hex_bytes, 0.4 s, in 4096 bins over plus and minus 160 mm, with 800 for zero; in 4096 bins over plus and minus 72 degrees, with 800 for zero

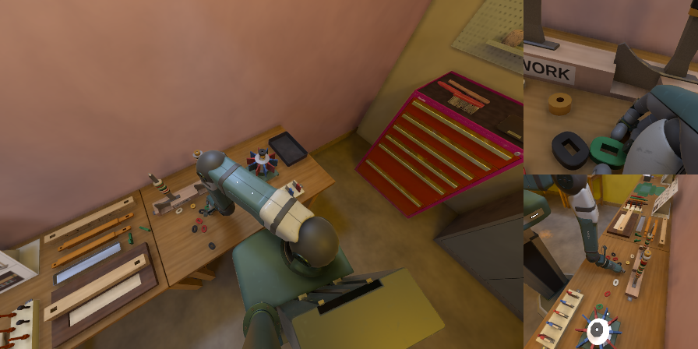R -305 981 397, -45 88 -16, -33 0 94, 19, tips 17 22 107, 17 69 108, 7 44 74. Base. Camera 978, 0 84 54, 100 0 0

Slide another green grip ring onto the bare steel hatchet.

8067F98038027FD801DF87F682B7F98087C3800800800800800800800
